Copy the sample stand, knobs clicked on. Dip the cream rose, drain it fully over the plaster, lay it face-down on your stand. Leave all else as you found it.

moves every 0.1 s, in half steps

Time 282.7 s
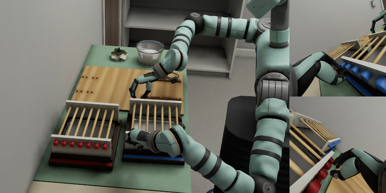C533 R505701556477596482403477497014t513526605i520553605m506553605e562656635 L504701487483588544589533469011t512477604i513443606m505464562e595704446

R503496493 L504496511
R503496491 L502496514
R504496489498498500500 L502496514500502502500
R506496487i501502502 L505496515
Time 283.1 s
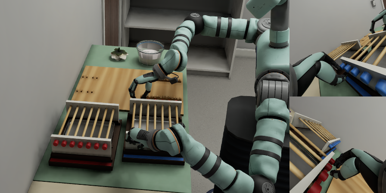C533 R505701555477596482403476498013t513526605i519550604m506553605e562656634 L503701488482588544589533469010t512477604i513446605m505464562e595704446

R505496485i502503502 L505496517
R507496484i502505502 L505496517i500497501
Ri504506502 Li500496501
Ri504507502 Li500495501
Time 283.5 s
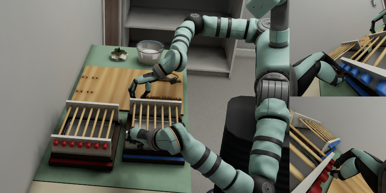C533 R504701555477596483403476498012t513526605i518549604m506553605e562656634 L503700488482588543589533470009t512477604i513447605m505464562e595704446

Ri505508502 Li500494501
R508496488 L505498515
R505496495500498500500i506508502 L503498506500502500500i500493502
R503496504500500500500i505507502 L504494497
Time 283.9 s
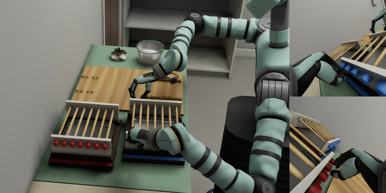C533 R505701555477596483403476498014t513526605i520553605m506553605e562656634 L503700488482588543589533470011t512477604i512445605m505464562e595704446

R502494514i505506502 L503486491
R504494520 L500478488500500500500
R503494516i501501500 L500466488i500501499
R501496508i497496499 L503458491i500503499e486480492
